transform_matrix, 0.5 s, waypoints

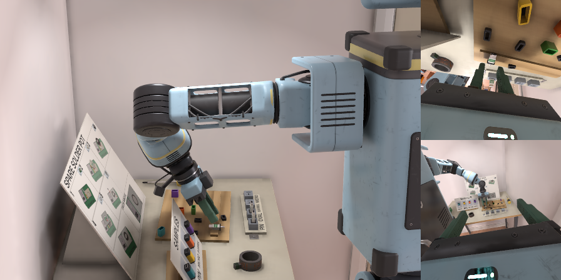R 278 -126 351, 20 97 -10, 98 -19 7, 110. L 284 419 56, -11 -49 -87, 98 -21 0, 27. Base. Camera -1276 701 955, 90 -16 -40, -17 -99 1
right matrix: -0.044 0.979 0.198 0.278 0.114 -0.192 0.975 -0.126 0.992 0.066 -0.104 0.351; gripper: 0.110
left matrix: 0.181 0.978 -0.106 0.284 0.848 -0.210 -0.487 0.419 -0.499 -0.001 -0.867 0.056; gripper: 0.027
base: 0.000 0.000 0.000

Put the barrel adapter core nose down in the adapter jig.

right matrix: -0.044 0.979 0.198 0.278 0.114 -0.192 0.975 -0.126 0.992 0.065 -0.104 0.351
left matrix: 0.188 0.976 -0.110 0.283 0.851 -0.218 -0.478 0.419 -0.491 -0.004 -0.871 0.031
